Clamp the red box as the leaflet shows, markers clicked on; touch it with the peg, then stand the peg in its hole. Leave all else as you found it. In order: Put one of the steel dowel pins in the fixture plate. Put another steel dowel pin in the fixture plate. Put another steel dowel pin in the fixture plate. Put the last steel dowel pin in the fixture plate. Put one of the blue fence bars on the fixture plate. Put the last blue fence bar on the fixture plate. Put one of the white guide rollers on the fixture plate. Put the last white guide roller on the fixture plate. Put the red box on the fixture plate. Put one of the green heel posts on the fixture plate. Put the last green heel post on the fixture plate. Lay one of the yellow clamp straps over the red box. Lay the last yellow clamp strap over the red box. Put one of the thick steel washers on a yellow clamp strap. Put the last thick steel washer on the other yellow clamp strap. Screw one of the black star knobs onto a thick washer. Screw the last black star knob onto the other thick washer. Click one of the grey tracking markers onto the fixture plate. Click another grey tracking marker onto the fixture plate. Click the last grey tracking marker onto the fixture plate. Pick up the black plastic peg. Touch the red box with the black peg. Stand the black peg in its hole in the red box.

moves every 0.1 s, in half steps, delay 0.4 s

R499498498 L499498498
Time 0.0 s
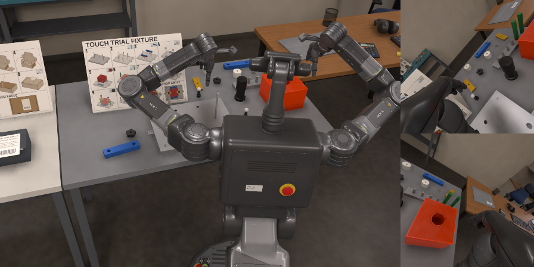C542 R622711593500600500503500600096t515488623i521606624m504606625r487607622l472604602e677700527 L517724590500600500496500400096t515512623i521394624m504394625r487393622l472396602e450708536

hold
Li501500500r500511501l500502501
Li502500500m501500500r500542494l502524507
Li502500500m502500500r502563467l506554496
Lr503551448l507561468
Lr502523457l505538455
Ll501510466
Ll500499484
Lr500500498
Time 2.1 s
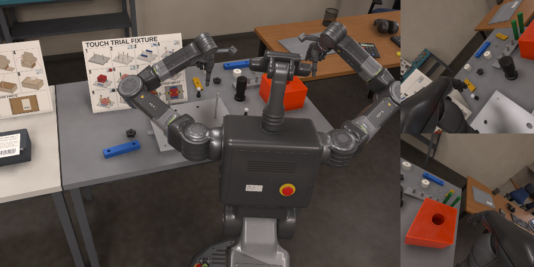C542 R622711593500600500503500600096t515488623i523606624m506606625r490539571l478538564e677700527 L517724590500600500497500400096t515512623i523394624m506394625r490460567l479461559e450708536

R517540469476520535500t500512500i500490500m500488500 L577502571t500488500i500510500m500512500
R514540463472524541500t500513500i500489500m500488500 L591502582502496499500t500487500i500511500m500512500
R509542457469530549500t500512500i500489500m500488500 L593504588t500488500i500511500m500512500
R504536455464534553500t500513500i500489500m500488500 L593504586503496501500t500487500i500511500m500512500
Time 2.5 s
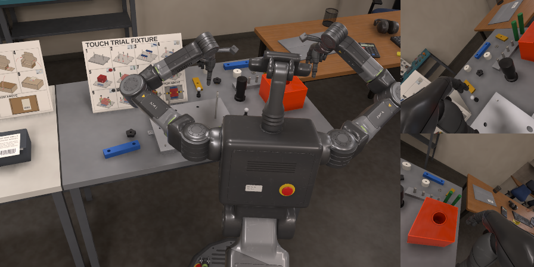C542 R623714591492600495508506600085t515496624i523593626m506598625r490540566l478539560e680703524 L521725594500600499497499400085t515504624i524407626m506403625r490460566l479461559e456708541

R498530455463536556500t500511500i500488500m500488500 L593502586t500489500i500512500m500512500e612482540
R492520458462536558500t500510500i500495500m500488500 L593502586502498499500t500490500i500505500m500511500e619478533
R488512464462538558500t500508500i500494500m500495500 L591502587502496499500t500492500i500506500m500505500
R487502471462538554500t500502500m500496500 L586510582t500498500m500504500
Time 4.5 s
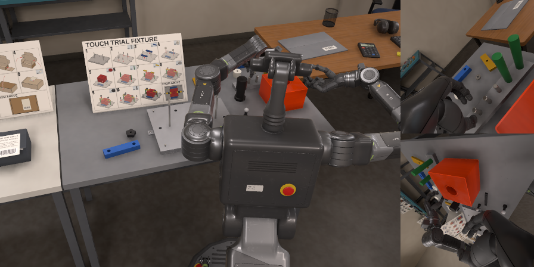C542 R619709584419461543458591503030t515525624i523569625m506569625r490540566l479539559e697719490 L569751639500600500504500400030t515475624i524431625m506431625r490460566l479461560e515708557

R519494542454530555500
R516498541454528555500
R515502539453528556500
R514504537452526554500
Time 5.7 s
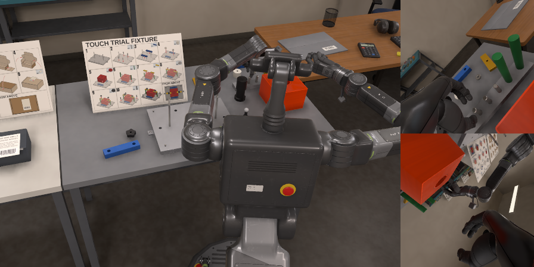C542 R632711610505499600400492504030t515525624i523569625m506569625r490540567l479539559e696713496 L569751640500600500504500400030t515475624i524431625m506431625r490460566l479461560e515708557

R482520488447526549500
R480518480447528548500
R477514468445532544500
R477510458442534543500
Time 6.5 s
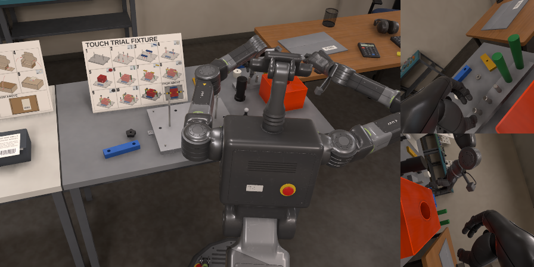C542 R628723607514573567437454562030t515525624i523569625m506569625r490540567l479539559e692700504 L569751639500600500504500400030t515475624i524431625m506431625r490460566l479461560e515708557

R508474409452548521500
R513472411459546516500
R515474421465538511500
R513478440475530507500
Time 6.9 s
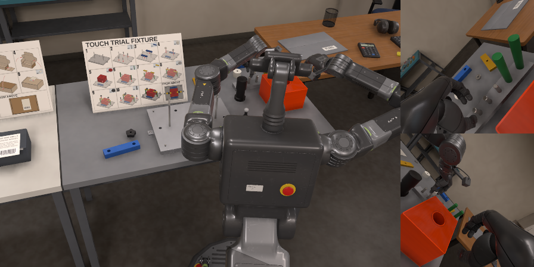C542 R625723592506595531469472591030t515525624i523569625m506569625r490540567l479539559e690694505 L569751640500600500504500400030t515475624i524431625m506431625r490460566l479461560e515708557

R507486466
R501494488496506500500
hold
hold
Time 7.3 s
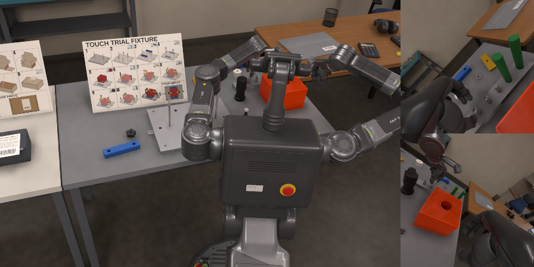C542 R628719574501600504499496600030t515525624i523569625m506569625r490540567l479539559e690690503 L569750639500600500504500400030t515475624i524431625m506431625r490460566l479461560e515708557

hold
hold
R497496499 L497496497
R497494497 L494494496
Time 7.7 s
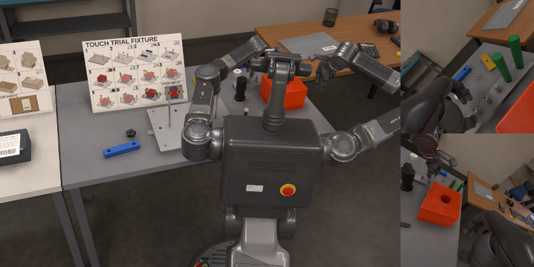C542 R629718572500600500504500600030t515525624i523569625m506569625r490540567l479539559e690690502 L569751640500600500504500400030t515475624i524431625m506431625r490460566l479461560e515708557

hold
hold
hold
hold
L499512498t500494500i500504500m500505500
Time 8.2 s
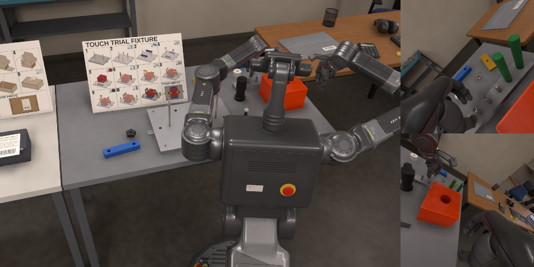C542 R628718572500600500504500600030t515525624i523569625m506569625r490540567l479539559e690690503 L569750639500600500504500400030t515475624i524431625m506431625r490460566l479461560e515708557

L499526498
L499536498i500505500m500505500
L499534498t500496500i500505500m500505500
L497526499t500496500i500505500m500505500
L497516499t500496500i500505500m500505500
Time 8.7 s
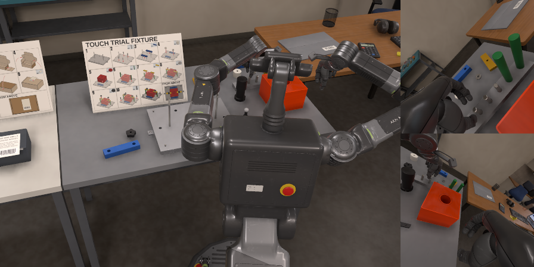C542 R628718572500600500504500600030t515525624i523569625m506569625r490540567l479539559e690690503 L569753639500600500504500400023t515471624i524434625m506434625r490460566l479461560e515710557

L497506497t500496500i500505500m500505500
L498502496t500496500i500505500m500505500
Lt500495500i500505500m500505500
Lt499500500i500505500m500501500
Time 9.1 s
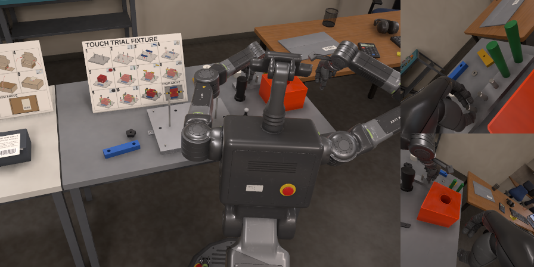C542 R628718572500600500504500600030t515525624i523569625m506569625r490540567l479539559e690690503 L569758640500600500504500400012t515467624i524440625m506440626r490460566l479461560e515713557

Lt500498499i500501499m500502499
Lt500493498i499502499m500503498r500500499l500500499
Lt501490497m500504498r500500497l501500497
Li499503499
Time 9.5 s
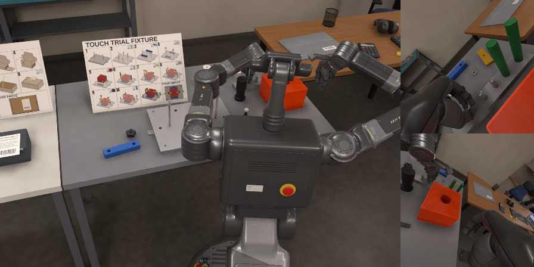C542 R628718572500600500504500600030t515525624i523569625m506569625r490540567l479539559e690690503 L569759639500600500504500400005t515465625i524445626m506444626r490460566l479461560e515713557

Lm500505498r500500497l501500497
Li499504498r500500497l501500497
Lr500500497
L497486497r500500497l500500498
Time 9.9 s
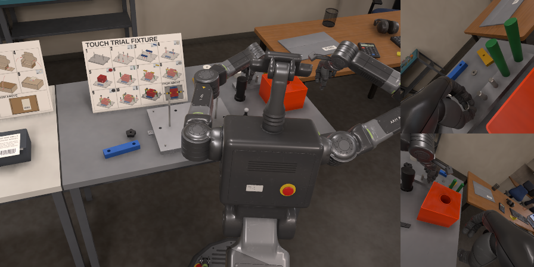C542 R628718572500600500504500600030t515525624i523569625m506569625r490540567l479539559e690690503 L569759639500600500504500400004t515463624i524444626m506444626r490460564l479461558e515713557

L497466497r500499497l500500498
L494444496
L489428490r500499498l500499498
L470424476e456460500
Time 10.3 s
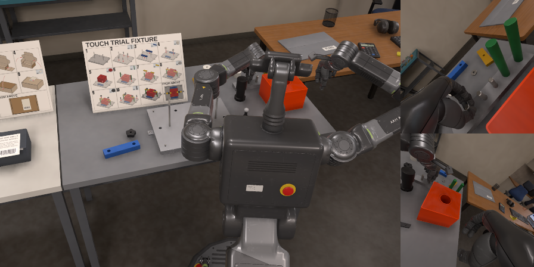C542 R628718572500600500504500600030t515525624i523569625m506569625r490540567l479539559e690690503 L569759639500600500504500400004t515463624i524445625m506444626r490460560l479461555e515713557

L442424453
L419436435r500499499l500499499
L403450423
L398470418
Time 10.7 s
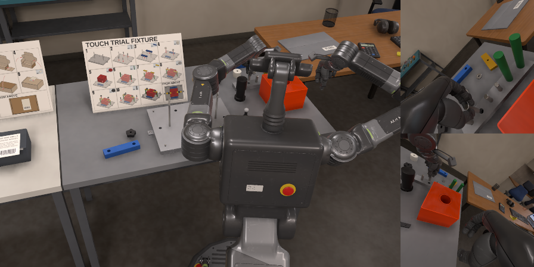C542 R629718572500600500504500600030t515525624i523569625m506569625r490540567l479539559e690690503 L567746638500600500504500400004t516463624i524445625m506444626r490459558l479460552e511707557

L398486416r499499499l500499499e375498463
L397496414e380502455
L394500413e382506445
L397508414e390514439
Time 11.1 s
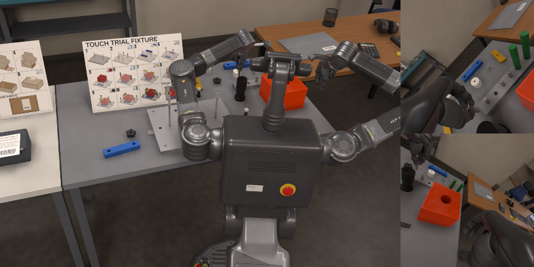C542 R628718572500600500504500600030t515525624i523569625m506569625r490540567l479539559e690690503 L549736624500600501504501400004t516463624i524445625m506444626r490459557l478459551e485703554

L398520416e395518430
L402538421e403524425
L409556427
L427566438
